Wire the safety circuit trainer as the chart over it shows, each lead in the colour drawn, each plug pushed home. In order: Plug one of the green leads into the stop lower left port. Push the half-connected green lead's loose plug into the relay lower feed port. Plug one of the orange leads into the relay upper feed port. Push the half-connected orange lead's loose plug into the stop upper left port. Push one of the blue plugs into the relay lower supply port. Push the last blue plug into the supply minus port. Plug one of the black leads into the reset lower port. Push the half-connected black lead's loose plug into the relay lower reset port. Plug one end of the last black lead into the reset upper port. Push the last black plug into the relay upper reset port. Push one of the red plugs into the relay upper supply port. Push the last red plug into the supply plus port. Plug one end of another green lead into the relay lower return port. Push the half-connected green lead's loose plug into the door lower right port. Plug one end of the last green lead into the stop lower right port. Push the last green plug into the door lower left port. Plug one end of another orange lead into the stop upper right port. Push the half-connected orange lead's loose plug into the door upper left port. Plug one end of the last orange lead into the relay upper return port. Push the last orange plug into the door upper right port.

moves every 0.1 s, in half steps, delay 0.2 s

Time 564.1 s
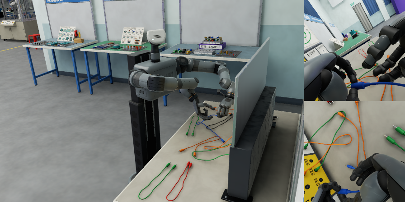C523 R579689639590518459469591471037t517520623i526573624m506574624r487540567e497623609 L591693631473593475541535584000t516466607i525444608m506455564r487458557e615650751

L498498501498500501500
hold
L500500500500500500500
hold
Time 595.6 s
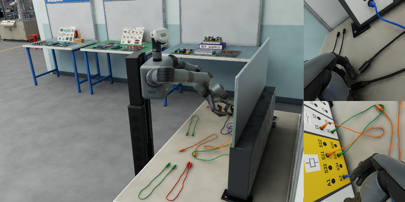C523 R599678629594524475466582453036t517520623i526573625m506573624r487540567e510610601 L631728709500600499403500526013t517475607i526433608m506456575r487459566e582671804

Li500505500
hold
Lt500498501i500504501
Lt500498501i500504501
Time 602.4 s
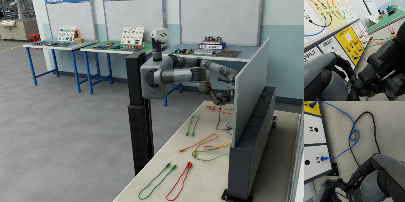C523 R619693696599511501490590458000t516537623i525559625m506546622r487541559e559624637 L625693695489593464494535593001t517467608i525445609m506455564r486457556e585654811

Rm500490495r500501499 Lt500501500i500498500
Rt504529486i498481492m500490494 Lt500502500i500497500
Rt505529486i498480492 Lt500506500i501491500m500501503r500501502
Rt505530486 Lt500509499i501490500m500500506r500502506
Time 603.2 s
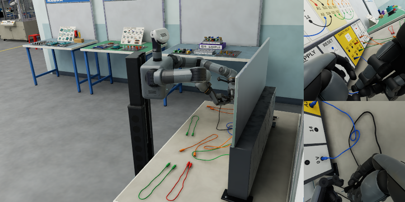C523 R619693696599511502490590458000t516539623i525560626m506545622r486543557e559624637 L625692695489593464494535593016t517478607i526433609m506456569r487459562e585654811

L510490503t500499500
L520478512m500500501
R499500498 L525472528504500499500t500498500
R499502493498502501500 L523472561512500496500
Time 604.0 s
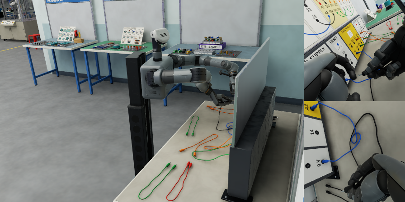C523 R619693694599512500489590458000t516539623i525560626m506545622r486543557e558624636 L630686707491595471495528596015t517476608i526432609m506456575r487459567e583648816

R502524386484522512500e479496468 L506482613523500494500
R503526385483522511500 L505484616522500495500
R504524389483520511500 L506486610522502495500
R507526393484520512500 L505488590518502496500e466458522
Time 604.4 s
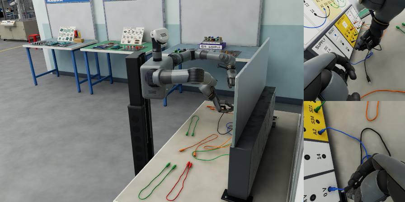C523 R619699669596520482473583450000t516539623i525560626m506545622r486543557e554623629 L632682735497599488496512599015t517476608i526432609m506456575r487459567e574639827

R515530396486520511500 L503490562513500497500e476466514
R529536411487516510500 L501496530e488486507
R537538427491512507500
R533532451494508505500 L501502502
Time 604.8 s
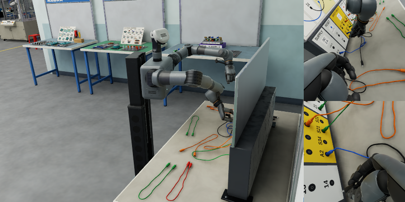C523 R621705646591525466460574446000t516539623i525560626m506545622r486543557e550624623 L633680753500600499496501600015t517476608i526432609m506456575r487459567e566630832

R524522469495506504500
R510510484
hold
hold
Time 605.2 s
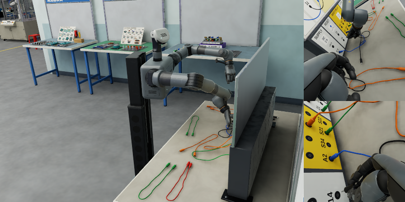C523 R627711636588527460454570445000t516539623i525560626m506545622r486543557e552629624 L633680753500600500497500600015t517476608i526432609m506456575r487459567e566630832

hold
R517504499
R532510498
R532510492
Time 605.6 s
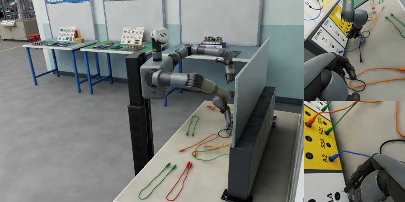C523 R628711636588527460454570445000t516539623i525560626m506545622r486543557e552629624 L633680753500600500497500600015t517476608i526432609m506456575r487459567e566630832

R528504488500502500500
R526500484
R524498486
R526498484
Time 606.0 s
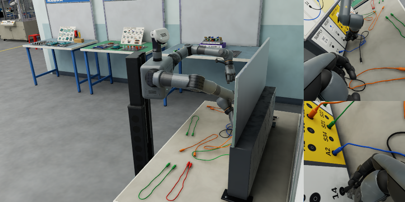C523 R634713634587527459453570446000t516539623i525560626m506545622r486543557e553632626 L633680753500600500497500600015t517476608i526432609m506456575r487459567e566630832

R526498484
R526498484
hold
hold
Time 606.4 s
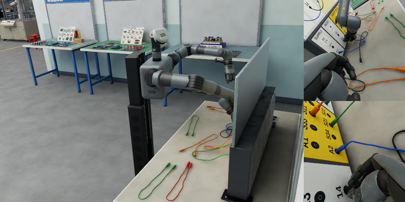C523 R637713632587528459453570446000t516539623i525560626m506545622r486543557e554633627 L633680753500600500497500600015t517476608i526432609m506456575r487459567e566630832

R514498492i498481493 L507508479501484502500
R511498494t503518493i499487495m500499498r500499502 L508514458501466502500
R505498496t501497499i500503499m500510500r500498506 L507522438502448499500
R497498500t501481502i501511500m500523503r500499506 L506528424502436499500
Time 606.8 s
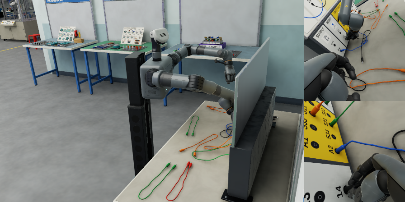C523 R637713633587527459453570446000t516540623i525561626m506545622r486543557e554633627 L633681751499600500488500599015t517476608i526432609m506456575r487459567e566630832

R487500506t501478501i501511499m500527503r500499506 L502536416499430498500
R471500515i501510499m500522502r500499505 L500544413499428498500
R453494527t500494500i500504499m500509500 L498552414499428498500
R439486533m500501500r500500502e491472492 L500558416499428496500
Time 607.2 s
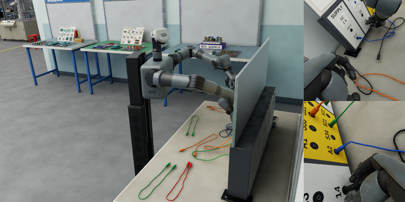C523 R635713634587527459453570446031t517523624i526571625m506569625r487541564e554633627 L634687735499600501445499583015t517476608i526432609m506456575r487459567e569633830

R433462525502498499500t500501500e481460479 L501568415499426496500
R430436515505496496500t500501500e462444461 L503576413499426496500
R428414490511494494500e434430443 L501582415502428496500
R427408466512492493500 L499584419502432496500
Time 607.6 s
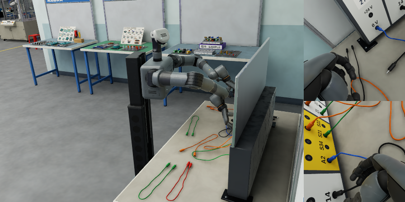C523 R622707640588527461455571446037t517520624i526574624m506574625r487540567e551627624 L635701718498600499410499543015t517476608i526432609m506456575r487459567e581650818

R428402455514490492500 L497568436502446496500
R431406455514490492500 L498548458500464497500
R444420465512492493500 L499524480500482497500
R459440477509494495500
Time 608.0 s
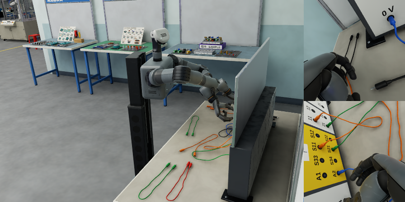C523 R607688633592525469462578451037t517520624i526573624m506573625r487540567e532613610 L635716702499600500400499501015t517476608i526432609m506456575r487459567e588667794

R478468489505496496500 L501502502
hold
hold
hold
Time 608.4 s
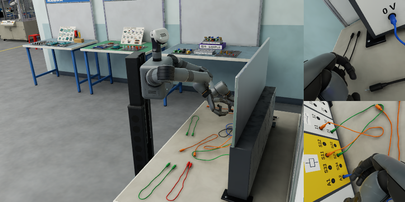C523 R599677629594524475467582454037t517520624i526573624m506573625r487540567e511608602 L635718701500600500400500496015t517476608i526432609m506456575r487459567e589669789

hold
L498498501500498500500
R499498498
R498500497
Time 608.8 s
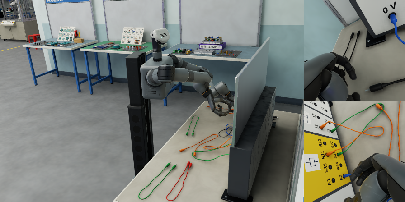C523 R600678629594524475467582454037t517520624i526573624m506573625r487540567e511608602 L635718701500600500400500496015t517476608i526432609m506456575r487459567e588669790

R499500498
hold
hold
L494524479500498500500
L491546463500496500500
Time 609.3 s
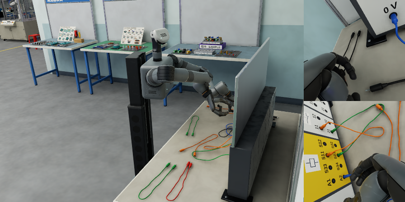C523 R599678629594524475467582454037t517520624i526573624m506573625r487540567e510608602 L635718701500600500400500495015t517476608i526432609m506456575r487459567e588669789

L494550469e497518467
L497540487e498510484
L499524498e498506494
L498508501
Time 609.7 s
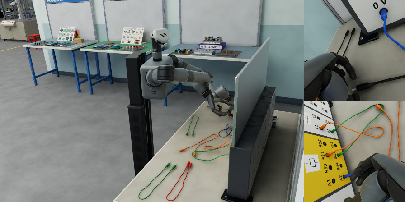C523 R599678629594524474467582454037t517520624i526573624m506573625r487540567e510608602 L634724696500600500400500493015t517476608i526432609m506456575r487459567e588673784

L498508501
hold
Lt500498500i500502500
Lt500496500i499504500
hold
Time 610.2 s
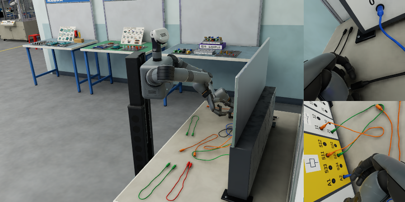C523 R599677629594523474467582454037t517520624i526573624m506573625r487540567e510608602 L634728695501600500400501493014t517475607i526433609m506456575r487459567e588673783

Lt500497501i499504501
Lt500498501i499504501
Lt500498501i499504501
Lt500497500i499505500
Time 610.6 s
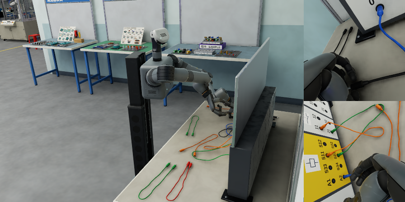C523 R599677629594523475467582454037t517520624i526573624m506573625r487540567e510608602 L634728695501600500400500493008t517472607i525437609m506456575r487459567e588673783

Li499505500
Lt500497500i499505500
Lt500502500i500500501
Lt501499500i500502499m500500499r500500499
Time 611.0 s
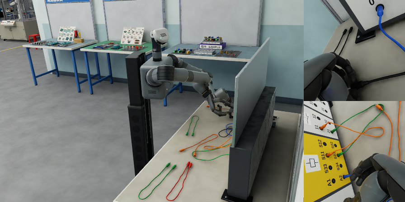C523 R599677629594523475467582454037t517520624i526573624m506573625r487540567e510608602 L634728695501600500400501493002t517469607i525443608m506456575r487459567e588673783

Lt501495498i500505497m500500497r500500497
R501500502 L498504501t501492497i499507496
R500502516500498500500 L498496501m500500497r500500497
R502504534503494500500 L498482501t501492498i499507497m500500497r500500497
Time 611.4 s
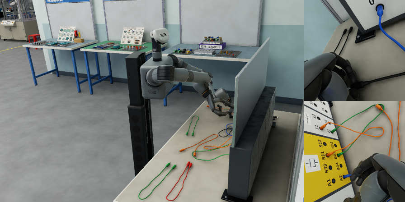C523 R599677629594523475467582454037t517520624i526573624m506573625r487540567e510608602 L634728695500600500400500493001t517468606i525444608m506456573r487459565e588673783

R502508557504492499500e537492514 L498458501500510500500t502492498m500500497r500500497
R502510573506490498500 L496438501500524500500t502491498i499508497m500500497r500500497
R502510580505488496500 L493428501498542501500t502491497m500500497r500500497
R502510580505488496500 L490424500498558501500e510450551
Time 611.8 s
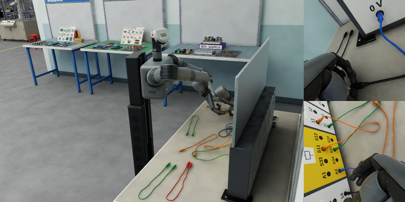C523 R600678636595524478469583454037t517520624i526573624m506573625r487540567e515608604 L633724695500600500400500496000t517467607i525445608m506456569r487459562e588672784

R502510580506488498500 L489428499500566500500i499509495m500500497r500499497e507446553
R502510580506488498500 L486434498500566500500e501450553
R502510580506488498500 L486442498497566500500e497454548
R502510580506488498500 L487448500493568498500m500499498r500499499
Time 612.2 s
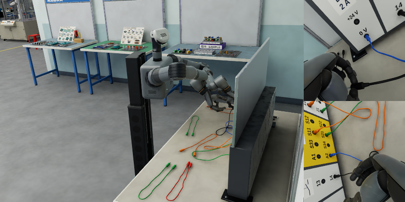C523 R601681655597522488475586455037t517520624i526573624m506573625r487540567e526608609 L631707695501600500408501540000t516467607i525445609m506456566r487459558e590662794

R502512580506488498500e554506539 L487456500490568497500
R502512580506486498500e551508541 L488464502486566498500
R502510580506486498500e549512545 L488474502480564498500
R502510580508488497500e546514542 L488482502476562499500
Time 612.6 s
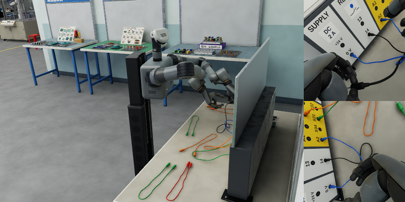C523 R601683673598520498481588457037t517520624i526573624m506573625r487540567e539609616 L628696695502600494439506579000t516467607i525445609m506455563r486458556e589653804

R504512576506488498500 L492490503470558504500
R511514568506490498500 L495494504465554505500
R524516550503492498500 L497498502470542504500
R536520530 L496500501478528505500
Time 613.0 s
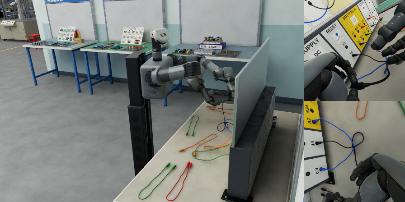C523 R603685690598518507486590459037t517520624i526573624m506573625r487540567e549612626 L626693695496597476478523595000t516467607i525445609m506455563r486458556e587648810

R536520513 L497500500488516504500
R528514503
R516506500
hold
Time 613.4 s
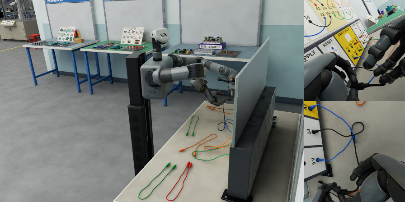C523 R610689696598517509488591459037t517520624i526573624m506573625r487540567e554617632 L625693695489593464495536593000t516467607i525445609m506455563r486458556e585653811

hold
hold
hold
hold
R500500500
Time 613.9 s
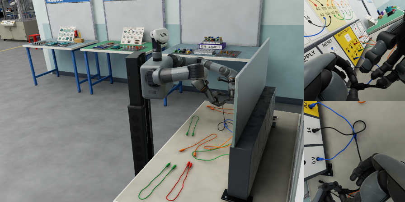C523 R611690696598517510488591459037t517520624i526573624m506573625r487540567e555617632 L625693695489593464495535593000t516467607i525445609m506455563r486458556e585653810

hold
Rm500501500
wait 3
R517508502499506496500t500503500i500498500m500497500
R532514505497512490500t500505500i500496500m500495500
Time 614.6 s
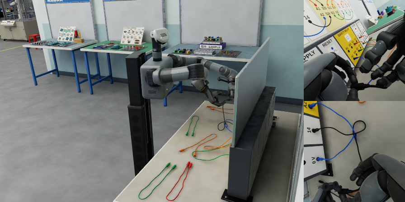C523 R611690696598517510488591459037t517520624i526573624m506573625r487540567e555617632 L625693695489593464495535593000t516467607i525445609m506455563r486458556e585653810

R541516506497514487500t500505500m500495500
R535514505497514487500t500505500i500496500m500496500e522520541
R520508502i500496500
R506502501t500503499i500499500m500498499
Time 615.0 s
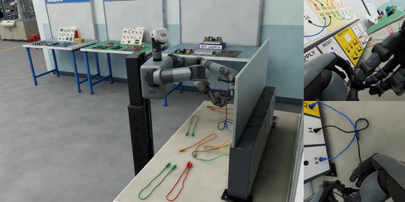C523 R617692696599512503491591459029t517524624i526570624m506569625r487540567e558621637 L625693695489593464495535593000t516467607i525445609m506455563r486458556e585653810

Rt500501500i500499500m500499500 Lt504491496
Rt500503499m500498500
Rt500499500i500501500m500500501
Rt500504500i500496500m500495500
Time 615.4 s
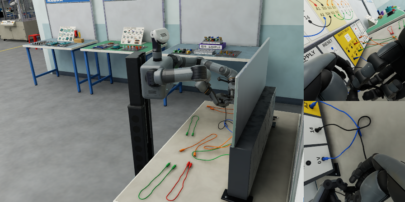C523 R619693696600508499492590458023t517528623i525568624m506566624r487540567e560622640 L625692695489593464495535593000t516467607i525445609m506455563r486458556e585653810

Rm500495500
R500500500m500494499
Rt500503500i500496500m500495500
Rt500504500i500496500m500495500
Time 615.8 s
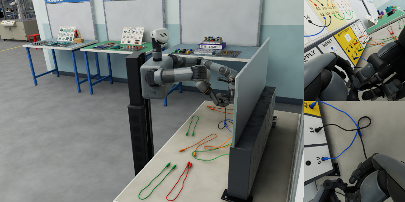C523 R619693696600508499492590458017t517531623i525565624m506562625r487540567e560622640 L625693695489593464495535593000t516467607i525445609m506455563r486458556e585653810

Rt500501500i500496500m500496500
Rt500498500i500496500m500495500
Ri500496500m500495500
Ri500495500m500495500
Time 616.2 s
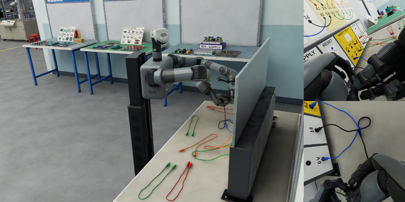C523 R620693696600508499492590458010t517533624i525561624m506557625r487540567e560622640 L625693695489593464495535593000t516467607i525445609m506455563r486458556e585653810

Ri500501500m500495500
Rt500503499i500499499m500498499
Rt501516495i499492497m500494496r500500498
Rt503527490i499486495m500490493r500500497
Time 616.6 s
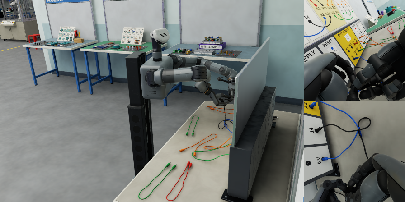C523 R619693696600508499492590458008t517530624i524557625m506551625r487540567e560622640 L625692695489593464495535593000t516467607i525445609m506455563r486458556e585653810

Rt504531487i499483493m500487492
Rm500490494r500500497
Rt504527488r500500497
Rt503521492i499485495m500495498r500500497
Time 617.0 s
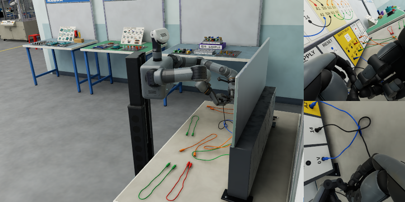C523 R620693696600508499492590458000t517536622i524558625m506545621r487540564e560622640 L625693695489593464495535593000t517467607i525445609m506455563r486458556e585653810

Rt503520493i499486495m500496498r500500497
Ri499485495m500495498r500500497 Lt503492497
Rm500494497 Lt502496499i500504498
Rt503521492i499484495r500501498 Lt500501500i500499500
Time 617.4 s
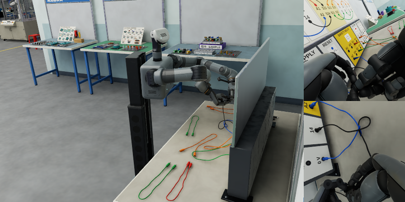C523 R619693696600508499492590458000t517536622i525559625m506545622r487540561e560622640 L625693695489593464495535593000t517467607i525445609m506455563r486458556e585653810

hold
Lt500501500i500498500
Rt503522492i499483494m500493497r500501499 Lt500502500i500498500
Lt500504499i500496500
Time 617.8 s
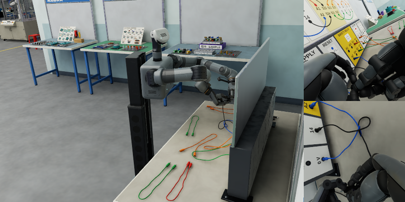C523 R619693696600508499492590458000t516536623i524558626m506545622r487541558e560622640 L625693695489593464495535593003t516469608i525444609m506455563r486458556e585653810

Lt501509501i501489500m500501505r500501504
Lt501510501m500502507r500502506
Lt502508501m500501508r500502507
Lt501505499m500500506r500501506
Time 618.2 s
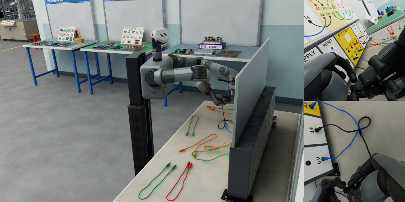C523 R619693696600508499492590458000t516536623i524558626m506544622r487542557e560622640 L625692695489593464495535593009t516473608i525439609m506455564r487458557e585653810

L500498500t501502499m500499504r500500504
L503496500m500500503
L512486506t501499499r500500501
L524476514502500499500t501498499m500500501r500500501
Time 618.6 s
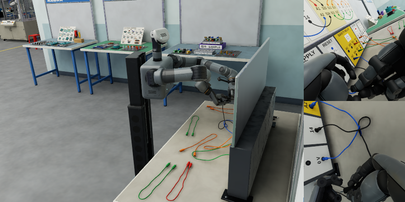C523 R619693696600508499492590458000t516536623i524558626m506544622r487542557e560622640 L625692695489593464495535593020t517481608i526432609m506456573r487460565e586653810

R499500496500502500500 L525472541508504497500t500496500
R498500491498502501500 L519474572512508496500t500495500
R492504468497504502500 L513478597516510495500
R485508436494508505500 L507482609519510492500
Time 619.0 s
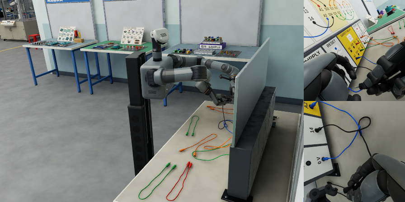C523 R620693696600508499492590458000t516536623i524558626m506544623r487542557e560622640 L629688699490594467497533594018t518479607i526432609m506456575r487460566e586651811

R481512408492510506500 L504482612521512491500t499499501e469458545
R478514392491512507500 L504482612522512493500e470456539
R477514388491512507500 L506482613522512493500e469458535
R477514388491512507500e455484444 L505484616522512493500
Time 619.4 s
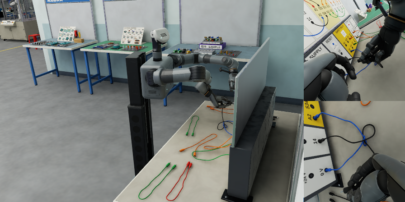C523 R617694687599511495488589456000t516536623i524558626m506544623r487542557e556621633 L631685718493597478504523597015t518475607i526432609m506456575r487460567e580644820

R478514389490512510500e455482449 L504486604518512493500
R479514387490514510500e453484453 L504488589516510495500
R478516385491514507500 L503492559513506497500
R478514385491512507500 L501496527
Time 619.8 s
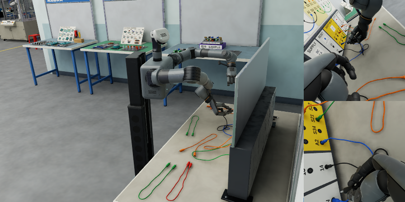C523 R612698662598516486479585451000t516536623i524558626m506544623r487542557e546617621 L633681742498600493513507599014t517475608i526432609m506456575r487460567e572635828

R479514387490512510500
R479514387489514509500e454492468
R484518393491512507500e459494474
R492520399491512507500e468502479
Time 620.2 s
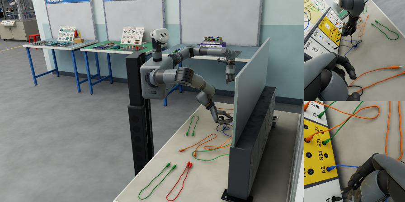C523 R606701635594522474467579448000t516536623i524558626m506544623r487542557e535616611 L633680753500600499517501599014t517475608i526432609m506456575r487460567e570633829

R506526408491510507500e484512487
R519532418492508506500e502516496
R522530434497508505500
R518524452498506504500t503524490i498482493m500492495r500501500
